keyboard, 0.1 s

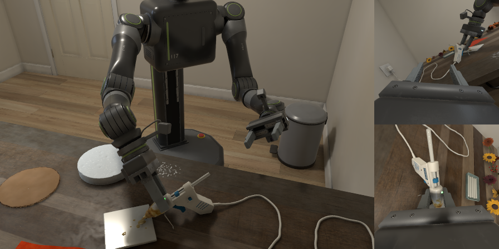R -56 512 489, 49 73 -47, -9 -50 -86, 30. L 191 472 674, -40 -13 -91, -80 53 28, 68. Camera 566, -1 53 85, 100 1 0

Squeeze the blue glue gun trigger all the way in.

R> d1 r4 x30
